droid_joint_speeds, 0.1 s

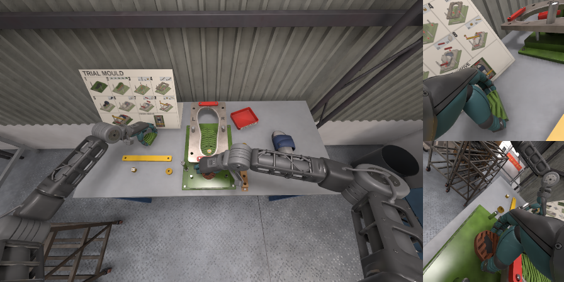R joints 62 39 -88 115 67 -47 -18, 394 13 38, 13 1 -99, -2 100 1, 64, tips 15 6 125, 24 84 125, 6 86 125, -10 41 59. L joints 30 55 -39 91 67 -50 1, 577 324 13, -6 -12 -99, -94 35 1, 64, tips 15 -7 124, 24 -87 125, 6 -86 125, -10 -42 56. Torso joints 341. Base. Head 0 63. Camera 223 0 673, 45 0 -89, 0 -100 0

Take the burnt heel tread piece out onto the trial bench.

[0.06, 0.03, 0.05, 0.09, 0.06, -0.08, 0.04, 0.49, 0.000, 0.000, 0.000, 0.000, 0.000, 0.000, 0.000, 0.000, 0.000, 0.000, 0.000, 0.000, 0.24, 0.04, 0.01, 0.03, 0.86, -0.42, -1.25, 0.48, 0.000, 0.000, 0.000, 0.000, 0.000, 0.000, 0.000, 0.000, 0.000, 0.000, 0.000, 0.000, 0.000, 0.000, 0.000, 0.00, 0.00, 0.00]
